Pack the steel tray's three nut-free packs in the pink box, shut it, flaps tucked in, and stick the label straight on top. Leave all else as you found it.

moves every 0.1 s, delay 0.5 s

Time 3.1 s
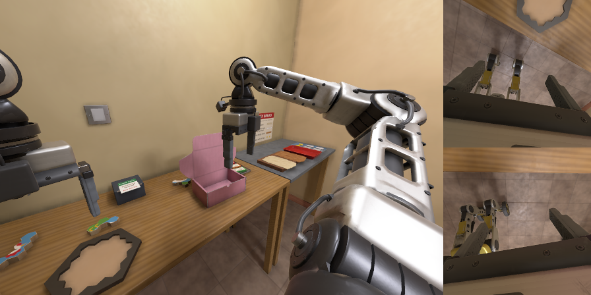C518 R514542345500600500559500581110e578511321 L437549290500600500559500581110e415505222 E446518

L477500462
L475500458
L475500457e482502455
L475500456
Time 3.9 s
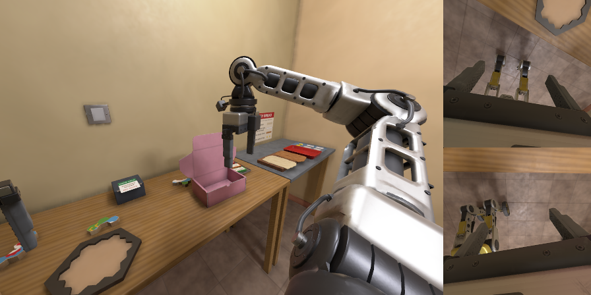C518 R514542345500600500559500581110e578510321 L425549269500600500559500581110e404506201 E446518

L474500457e500510457
L475500458e502512459
L477500462
L481500468
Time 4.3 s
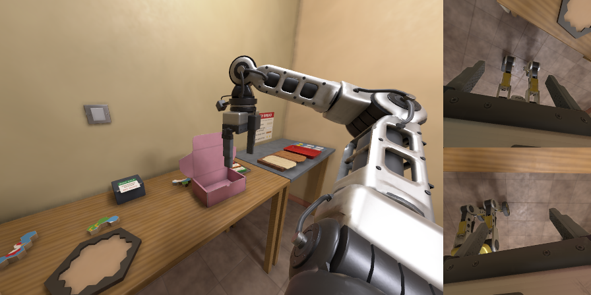C518 R514541345500600500559500581110e578510321 L413549250500600500559500581110e399510181 E446518

L490500482
L497500495
hold
hold
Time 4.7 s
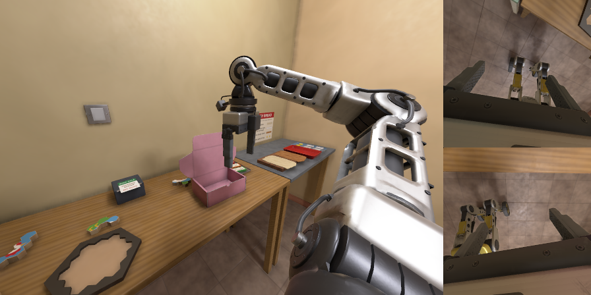C518 R514541345500600500559500581110e578510321 L402549232500600501559499581110e400516163 E446518

hold
hold
R499500499499501501500 L500499500
R497501498499503502500
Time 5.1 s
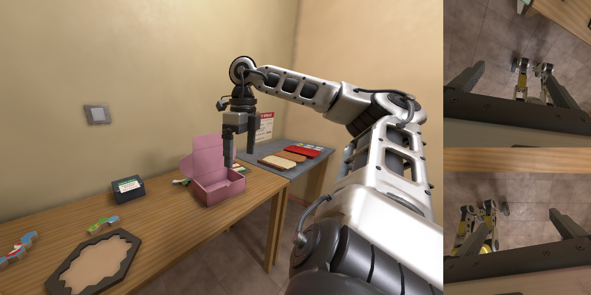C518 R514542345500600500559500581110e578510321 L400549227500600500559500580110e400518159 E446518

R496501497498504503500
R494501496497505505500e502501499
R493501496497507506500e503501498
R492502494496509506500e503502498
R490502493494510507500e503504499
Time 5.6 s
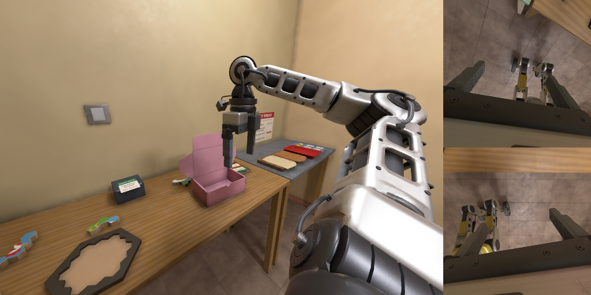C518 R514542345499600499561502579110e578511321 L400549227500600500559500581110e400518159 E446518

R488501492493512508500e504505499
R486500491492513509500e505506499 L500500500
R485499490491514510500e505506499
R484498489489516510500e505506498
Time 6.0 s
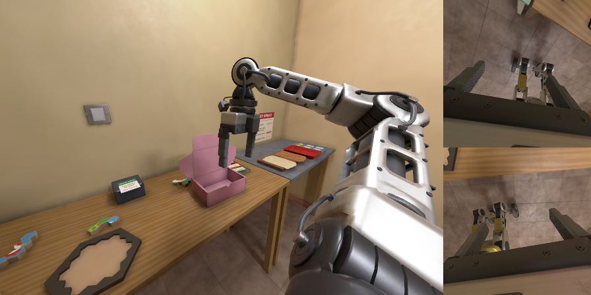C518 R511542343490599495568511572110e579512321 L400549227500600500559500581110e400518159 E446518

R483496488487517510500e506507498
R482494488485518511500e505508499
R481492488483519511500
R480490488480520511500
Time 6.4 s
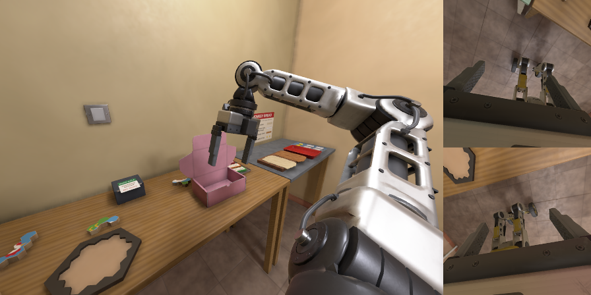C518 R505542339475596486578528555110e581514320 L400549227500600500559500581110e400518159 E446518

R479486488477521510500e506510499
R479483488475521510500e505511500
R480481489472521510500e505511499
R481478490469521509500e505511499
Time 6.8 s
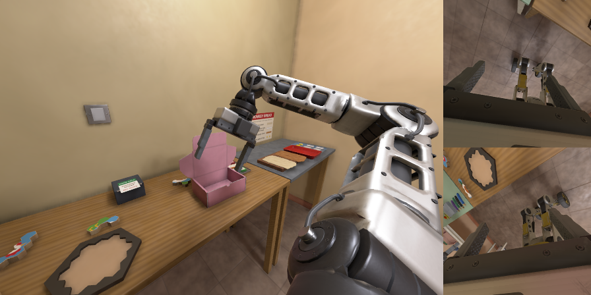C518 R497540334455586475583550523110e584517320 L400549227500600500559500581110e400518159 E446518

R481475492466520508500e504511500
R482472494462519507500e503512501
R484470497459518507500e503513501
R486469501457517506500e503513501
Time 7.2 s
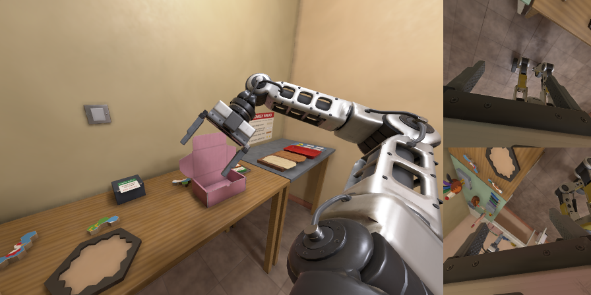C518 R488533328433565464574562475110e586521319 L400549227500600500559500581110e400518159 E446518

R488468504454515505500e502512501
R489468507451512504500e501512502
R491469511449510504500e501513502
R493472515447508503500e501513502
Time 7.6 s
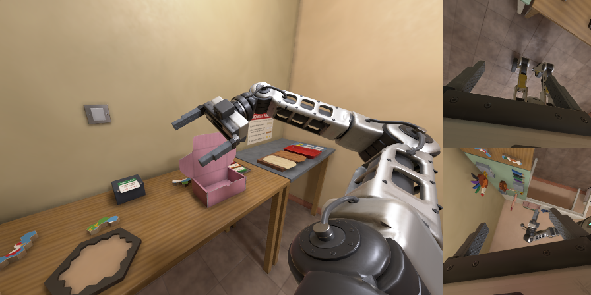C518 R480521326416534458553540425110e588527319 L400549227500600500559500581110e400518159 E446518

R495475519445505503500e500514503
R496478522443502503500e500513503
R496483524442500503500e498512504
R496488526441498502500e498511504
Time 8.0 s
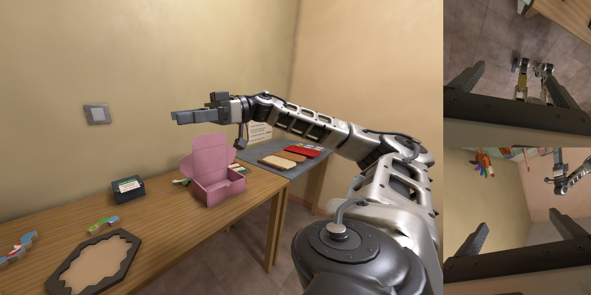C518 R475507329407498464535477409110e588532320 L400549227500600500559500581110e400518159 E446518

R496494527440496502500e497511505
R494501527440495503500e497510505
R493508526440494503500e496509506
R492514525439493503500e495509505 Le500500501
